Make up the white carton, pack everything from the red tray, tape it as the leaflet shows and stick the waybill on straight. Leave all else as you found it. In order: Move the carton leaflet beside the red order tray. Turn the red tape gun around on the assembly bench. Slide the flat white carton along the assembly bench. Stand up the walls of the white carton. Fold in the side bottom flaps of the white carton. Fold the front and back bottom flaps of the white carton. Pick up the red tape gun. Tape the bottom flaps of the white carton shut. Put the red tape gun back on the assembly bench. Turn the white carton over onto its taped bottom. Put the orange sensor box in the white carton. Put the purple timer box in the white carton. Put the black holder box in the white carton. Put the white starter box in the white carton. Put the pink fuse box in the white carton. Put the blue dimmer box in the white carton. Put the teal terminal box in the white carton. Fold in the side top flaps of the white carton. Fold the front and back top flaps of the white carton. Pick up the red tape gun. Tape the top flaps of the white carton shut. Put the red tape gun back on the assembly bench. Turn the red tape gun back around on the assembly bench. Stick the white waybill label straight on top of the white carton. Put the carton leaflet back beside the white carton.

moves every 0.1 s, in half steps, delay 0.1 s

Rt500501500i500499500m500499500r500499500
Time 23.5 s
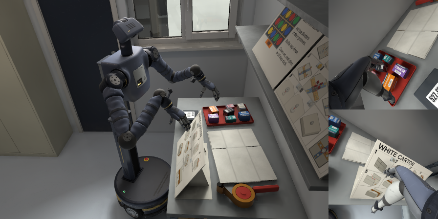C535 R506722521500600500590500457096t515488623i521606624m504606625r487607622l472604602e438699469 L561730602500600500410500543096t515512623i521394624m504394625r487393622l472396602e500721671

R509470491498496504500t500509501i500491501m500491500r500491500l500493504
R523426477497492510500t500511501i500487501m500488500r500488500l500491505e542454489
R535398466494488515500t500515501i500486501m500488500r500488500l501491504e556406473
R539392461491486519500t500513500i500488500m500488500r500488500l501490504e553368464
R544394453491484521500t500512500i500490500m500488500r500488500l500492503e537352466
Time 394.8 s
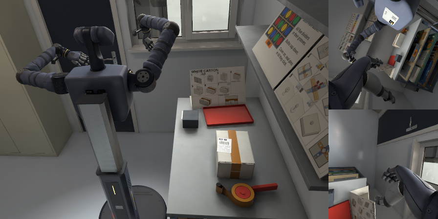C535 R458653657558581492441549565056t515512624i521582625m504582625r488583622l472585609e498600584 L340667625552583521421537549096t515512623i522395624m504394625r488393622l472397603e276649561

B495499567
B496499563
B496499559
R504500501 B496499554
L504500501 B496499548
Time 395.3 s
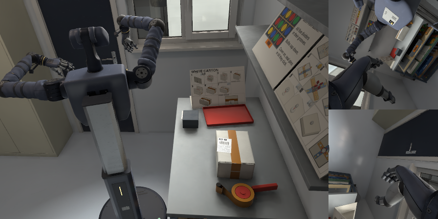C535 R424653662558581505428549550056t515512624i521582625m504582625r488583622l472585609e479600600 L316667605546583532412537530096t515512623i522395624m504394625r488393622l472397603e267649527

B497500543
B497500537
B498500531
B498500525
L502500502 B499500520
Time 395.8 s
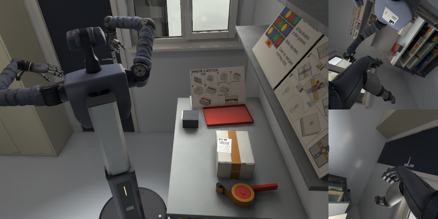C535 R407653661557581512423548542056t515512624i521582625m504582625r488583622l472585609e466600607 L306667593542583537409537520096t515512623i522395624m504394625r488393622l472397603e266649507

R504500501 L502500502500502500500 B499500514
L502498502 B500500507
B501500499
B505500491
B509499482
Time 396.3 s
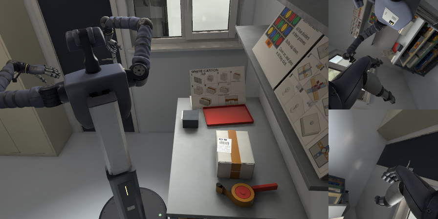C535 R406652662557581512423548541056t515512624i521582625m504582625r488583622l472585609e465600609 L306667593542582538409537520096t515512623i522395624m504394625r488393622l472397603e266649506

B514499473
R503504506498502500500 L503502506 B519499466
L503502506 B524499459
R503502504 B528499452
L501500504 B531498444
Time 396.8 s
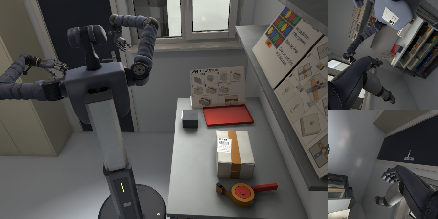C535 R424653671559581503430549552056t515512624i521582625m504582625r488583622l472585609e476600610 L316667616547583531413537532096t515512623i522395624m504394625r488393622l472397603e264649537

B535498437
B538498432
L504500502 B540497428
R504502502 B541497422
B543496420
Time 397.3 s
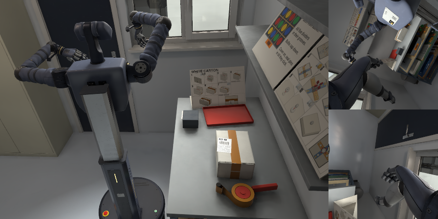C535 R467653681557581486447549570056t515512624i521582625m504582625r488583622l472585609e497600608 L347667661554583516426537556096t515512623i522395624m504394625r488393622l472397603e273649593

B544496418
B545496417
B545496419
B544496419
B543496421
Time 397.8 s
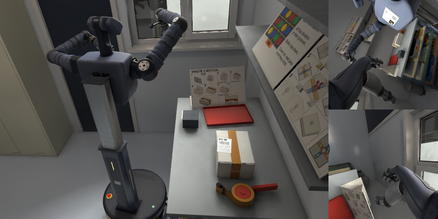C535 R509653679551581471469549581056t515512624i521582625m504582625r488583622l472585609e520600599 L389667692556583501444537574096t515512623i522395624m504394625r488393622l472397603e302649653

B541497425
B539497430
B536497433
B533497439
B529498447
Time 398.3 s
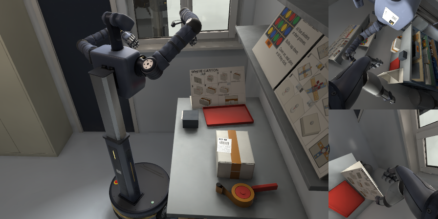C535 R551653664540581458493549587056t515512624i521582625m504582625r488583622l472585609e536600586 L439667711554583484468537587096t515512623i522395624m504394625r488393622l472397603e341649696

B526498456
B522498463
R494498499 B517499471
L494498499 B512499480
B507499487
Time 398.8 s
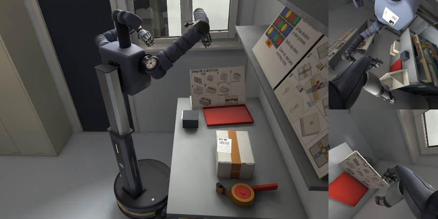C535 R566653656535581453503549587056t515512624i521582625m504582625r488583622l472585609e543600578 L460667715552583479478537590096t515512623i522395624m504394625r488393622l472397603e364649713

R494496499 B503499493
L494500497
R496498499
Re496494499
hold
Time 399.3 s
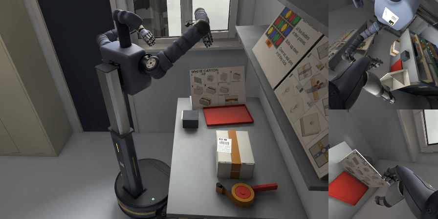C535 R566653655535581453504549587056t515512624i521582625m504582625r488583622l472585609e543600578 L461667715552583478479537590096t515512623i522395624m504394625r488393622l472397603e366649714

hold
hold
hold
hold
hold
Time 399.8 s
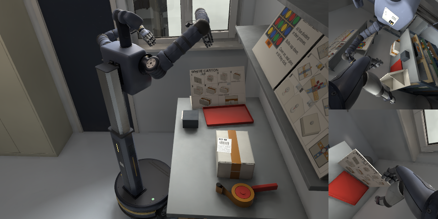C535 R566653654535581453504549587056t515512624i521582625m504582625r488583622l472585609e543599578 L461667715552583478479537590096t515512623i522395624m504394625r488393622l472397603e366649714

hold
R500504500 L500504500 B500500500
R500518500e500518500 L500516500e500518500
R500532500e500532500 L500530500e500532500
R500536500e500538500 L500536500e500538500
R500526500e498528500 L500526500e500528500
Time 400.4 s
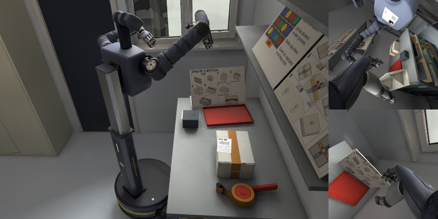C535 R566658654535581453504549587056t515512624i521582625m504582625r488583622l472585609e543605578 L461672715552583478479537590096t515512623i522395624m504394625r488393622l472397603e366654714

L500512500
hold
hold
hold
hold
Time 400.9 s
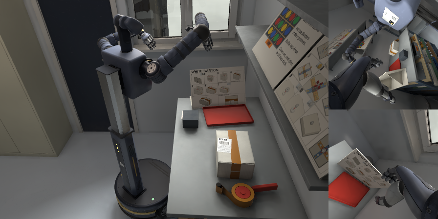C535 R566660654535581453504549587056t515512624i521582625m504582625r488583622l472585609e543606578 L461674715552583478479537590096t515512623i522395624m504394625r488393622l472397603e366656714

R519530523500498500500t500505500i500495500m500495500r500495500l500495500
R539560543t500512500i500488500m500488500r500488500l500488500
R548574553500498500500t501512499i500494499m500497499r500494500l500494500
R548572553500496500500t500501500i500498500m500498500
R546572550t500502500i500497500m500497500r500497500l500497500e501552557
